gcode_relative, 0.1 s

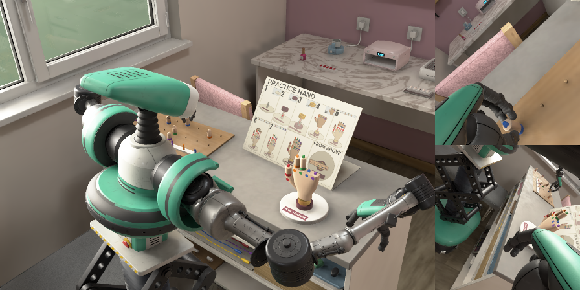R 330 -529 175, 1 0 -100, -6 100 0, 65, tips 15 7 124, 24 87 126, 7 87 125, -10 41 66, -21 39 60. L 546 510 42, -1 2 -100, -100 -3 0, 14, tips 15 -31 124, 24 -61 125, 6 -61 125, -10 -40 66, -21 -40 59. Base. Camera -523 -998 1037, 54 66 -52, 75 -65 -5

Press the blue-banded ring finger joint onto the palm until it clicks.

T1 G91 G1 X0.0 Y0.0 Z0.0 A0.0 B0.0 C0.0 S65.8
T2 G91 G1 X0.0 Y0.0 Z0.0 A0.0 B0.0 C0.0 S11.6
T2 M100 (thumb) 0.1 4.2 0.1
T2 M100 (index) 0.0 1.4 0.1
T2 M100 (middle) 0.0 -4.2 0.2
